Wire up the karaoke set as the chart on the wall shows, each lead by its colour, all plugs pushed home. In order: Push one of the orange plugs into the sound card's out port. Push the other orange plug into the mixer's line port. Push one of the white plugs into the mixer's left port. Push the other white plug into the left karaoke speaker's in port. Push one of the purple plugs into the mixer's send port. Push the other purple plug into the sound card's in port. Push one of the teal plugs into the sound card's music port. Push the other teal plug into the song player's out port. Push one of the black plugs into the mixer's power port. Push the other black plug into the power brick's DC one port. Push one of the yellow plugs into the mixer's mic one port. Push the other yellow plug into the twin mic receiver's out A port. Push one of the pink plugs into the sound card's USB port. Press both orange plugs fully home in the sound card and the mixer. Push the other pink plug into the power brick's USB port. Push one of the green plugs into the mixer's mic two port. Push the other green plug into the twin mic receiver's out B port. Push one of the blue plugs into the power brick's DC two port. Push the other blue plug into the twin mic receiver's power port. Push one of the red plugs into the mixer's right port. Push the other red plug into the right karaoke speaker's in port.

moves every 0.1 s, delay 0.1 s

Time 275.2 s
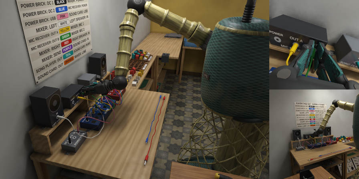C528 R430642520410536522524500597012e505524575

R502500500500500500509
hold
R500499499
hold
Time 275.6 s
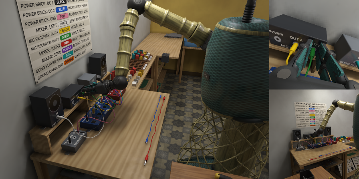C528 R430642520410536522524500597021e505524575

hold
hold
R513495497500500500513
R527489493
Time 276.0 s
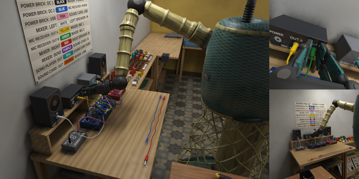C528 R430641520410536522524500597021e505524575

R541483488e507482493
R549481484500499500500e509479490
R553484480500493499500e510480496
R553489478500485498500e510482503
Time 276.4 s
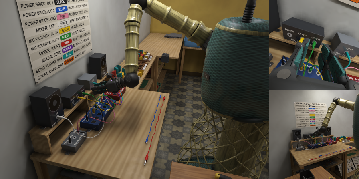C528 R449635514409537520522501598034e508517573

R551496476499477498500e509485508
R548504472499471498500
R545510469498468499500
R544513466498466499500e499508516
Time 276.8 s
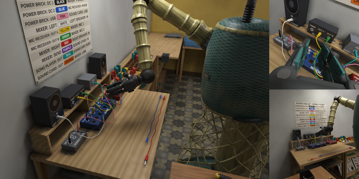C528 R470634503409539487487501599034e511511576

R544516467498466499500e497511513
R544517466498466500500e494515512
R545518465499466501500e492518509
R546519465499467501500e491520503
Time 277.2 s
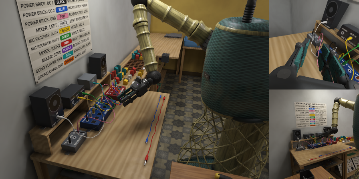C528 R489641489425538445442503581034e509516580

R547520464500468501500e490520497
R548521464500469502500e488522490
R548526465500471502500e485526482
R544532468501476501500e484531475
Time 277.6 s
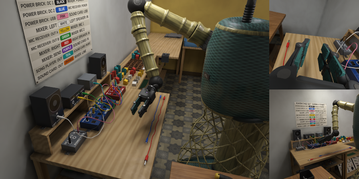C528 R509650474455537418412501548034e505525578

R535538475501484500500e483538473
R523540483500492500500e484542475
R513535491
R506528496
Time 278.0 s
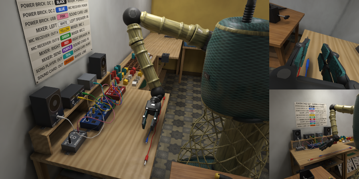C528 R522666465472537412405500531034e498540567

R502515499
hold
hold
hold
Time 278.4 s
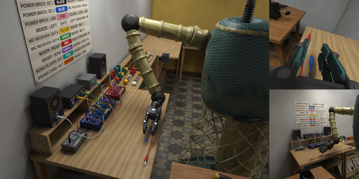C528 R523671465472537412405500530034e496549564

R499505500501499500483
R497510500501497500500
R497514500500496500500
R497515500500497500500e498511498
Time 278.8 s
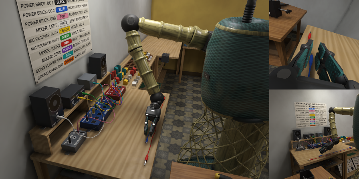C528 R522674465474538411404500528017e496549564

R499514500e498511496
R500512499e498511496
R500509500e498508499
R500507500e499507499
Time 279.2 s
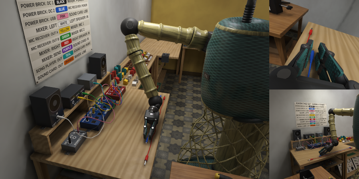C528 R522679465476538411403500526017e495554563

R500504500e499503500
Re500501499
hold
hold
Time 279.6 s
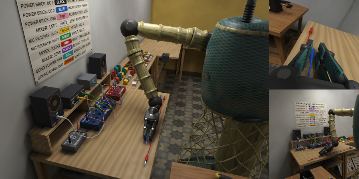C528 R522681465476538411403500526017e495556563

R500501500500500500491
R500501500500500500491
R500501499500500499485
hold
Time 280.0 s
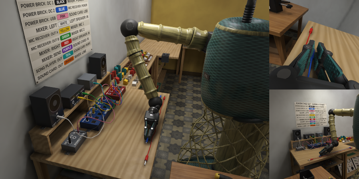C528 R522681465476538411403500526010e495556563

hold
hold
Re500505507
Re500511523
Re501517535
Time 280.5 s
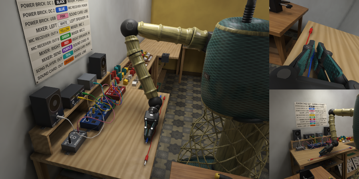C528 R522681465476538411403500526009e495557565

Re503522538
R501500500e504521537
Re505521535
Re506521534
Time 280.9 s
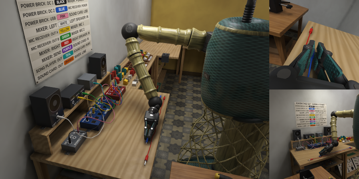C528 R521681465476538410403500526009e495565579

hold
Re508524532
hold
Re512529533
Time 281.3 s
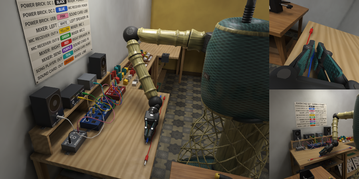C528 R522681464476538411403500526009e498573591

R500501500500499501500e513530534
Re513527531
Re512524523
R500500500e512522523
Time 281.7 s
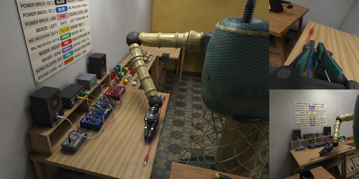C528 R522681465476538410403500525009e502584604

R500500500e512522520
Re512521519
Re513522518
Re513521518
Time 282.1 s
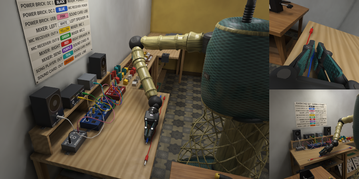C528 R522681465476538410403500525009e507593613

Re513521515
Re513521513
Re513520514
Re512518512
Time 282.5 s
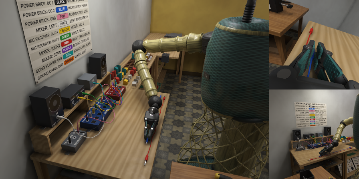C528 R522681465476538411403500525009e512602619

Re512518511
R500500499e512518510
Re513519509
Re512517509
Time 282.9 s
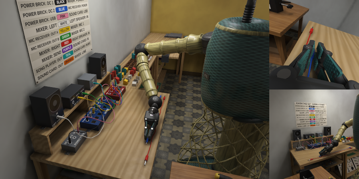C528 R522681465477538411403500525009e517609624

Re512517509
R500499500e512515508
R499490500
R497477499500501501500
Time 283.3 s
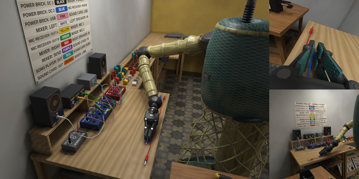C528 R522681465477538411403500525009e522616628

R491466497502502507500
R483458496504502514500
R474458494507503521500
R468464493511505526500
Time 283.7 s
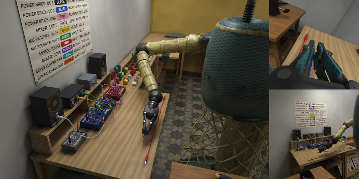C528 R519670464472537412404493527009e518606627

R464472493515505529500
R463477493518505528500
R463482493520505526500
R463486493523505525500
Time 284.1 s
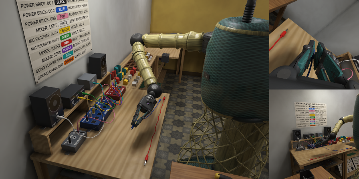C528 R505656461453537420416453527009e507586614

R464490493526504523500
R464492493529503521500
R465494493530503517500
R465495494532503515500e494440435
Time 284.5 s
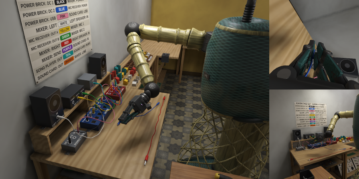C528 R488649458433542438444417505009e499563593

R466497494533502512500
R467498495533501509500
R468498494534499504500
R468499494534498501500
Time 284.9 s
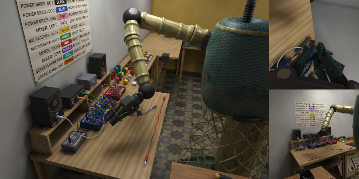C528 R473648455423551461461415466009e499538566

R468499495534497497500e522453435
R469500496533496494500e524461439
R471500496529495490500e523469446
R472500496526495487500e519479454
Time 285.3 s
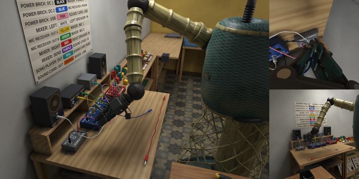C528 R461648453425563483463437431009e507518539

R474500496522494486500e511492470
R477500497517493485500e498507493
R478500498514492484500e490516506
R477502501512491482500e485523513
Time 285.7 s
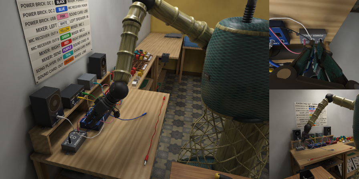C528 R448648451440580504463477410009e512515527

R475504501510490481500
R474509503507491485500
R472516506503494492500
R477520506501498497500
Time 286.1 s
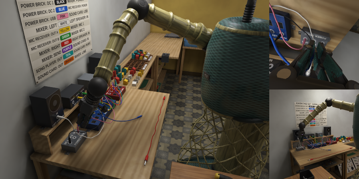C528 R438650452461592511472499404009e505527532

R485520503
R493513501
R498505500500499501500
hold
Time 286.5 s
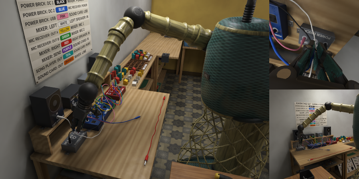C528 R430657453464593511473501404009e501536533

hold
R500500500
hold
hold
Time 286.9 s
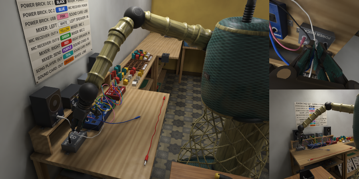C528 R430658453464593511474501403009e501536533

hold
R500505500500500499500
R499511499499500499500
R499515499499500499500
R499516500499500499500
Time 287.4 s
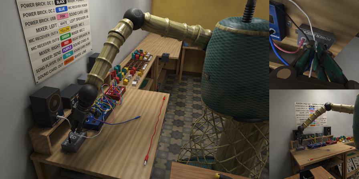C528 R430661453465593510474500403009e501538533

R500514500499500499500
R500513500
R500510500
R500508499
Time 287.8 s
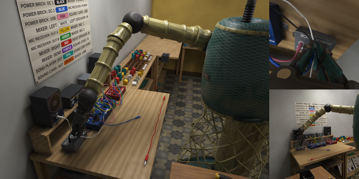C528 R430667453466593509474500403009e499543533

R500507500
R501507500
R500508500
R500509500
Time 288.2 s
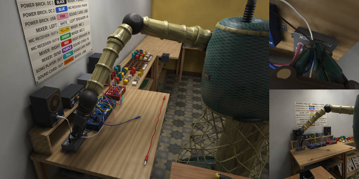C528 R430668453465593509474500403009e499544532

R500509500
R500511500
R500512500
R500513500
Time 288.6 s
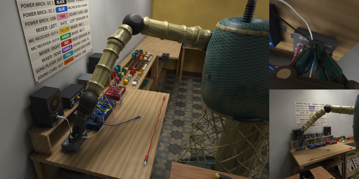C528 R430669453464593509474500403009e499545531

R501510500
hold
hold
R500504500e500502500
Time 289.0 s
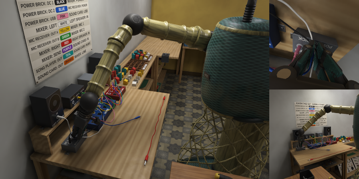C528 R430670453464593509474499404009e499545531

R500499500
R501498500
hold
hold
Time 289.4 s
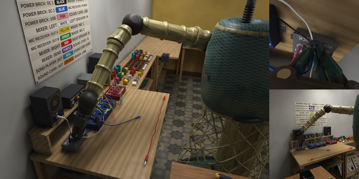C528 R430670453466594509474500403009e499545531

R501499500500500500512
hold
hold
hold
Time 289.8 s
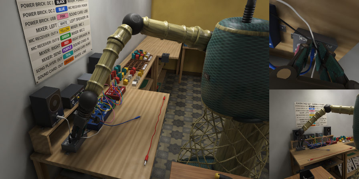C528 R430669453465593509474499403021e499544532

hold
hold
R505487498500500500513
R510473497
R518458496
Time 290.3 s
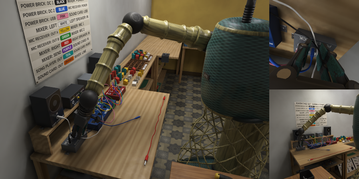C528 R431666453466593509474499403034e500543532

R525450496501500499500
R533449502505496495500
R541455510510493490500
R545469520514490484500e508477513
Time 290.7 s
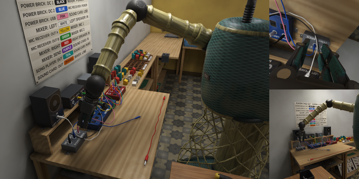C528 R444646453469594512478505403034e504527536

R546482529516487478500e502490513
R544494534516487474500
R542501537515488471500
R539506537513488469500
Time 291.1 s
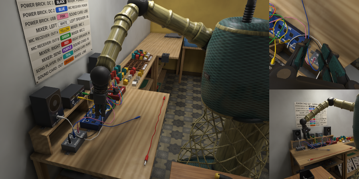C528 R463640466495595530502530405034e505521542

R536507537511489467500
R535510537508490466500
R535512536506491465500
R535513537505492466500e489535517
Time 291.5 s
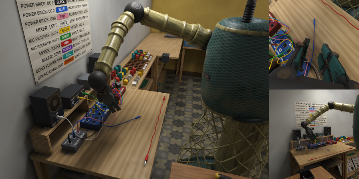C528 R478643482531584545533535412034e501532550

R535513537503493466500e490535517
R536514537502494467500
R537516537502495468500
R535520536501497471500
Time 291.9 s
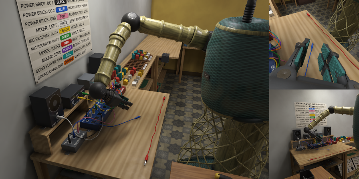C528 R493649498561560553555517418034e496546559

R533526533501499475500
R526532526501500483500
R519537519501500492500e498528506
R511534511
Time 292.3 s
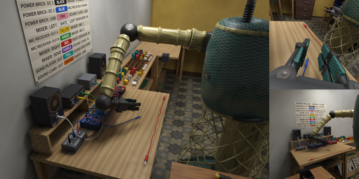C528 R505661510575538555559500419034e494563567

R506527504
R502515501500500500500
hold
hold
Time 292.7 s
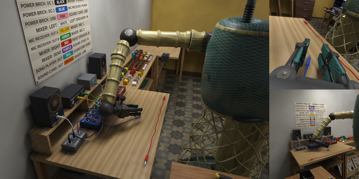C528 R507671513575537555559500419034e493571567

hold
hold
R498505500500500500483
R497510500500501500500
